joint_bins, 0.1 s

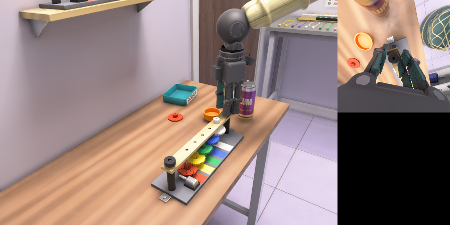R joints 147 26 38 108 -44 -65 -13, 681 -126 108, 0 0 -100, -86 51 0, 36. Torso joints 399. Camera 294 456 488, 65 -57 -50, -69 -72 -6

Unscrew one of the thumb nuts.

133 121 119 128 138 134 162 81 128
